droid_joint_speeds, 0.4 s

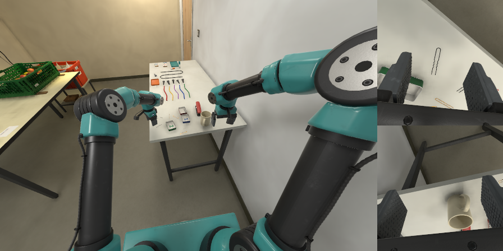R joints -9 19 116 -25 52 26, 527 -270 216, 0 0 -100, 0 100 0, 94. L joints -11 55 75 -23 57 -32, 752 151 77, 0 0 -100, 85 53 0, 66. Camera 51 -12 685, 71 -10 -70, -15 -99 0

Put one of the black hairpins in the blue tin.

[0.00, 0.00, 0.00, 0.00, 0.00, 0.00, 0.00, 0.00, 0.04, -0.03, 0.00, 0.00, -0.01, 0.72]
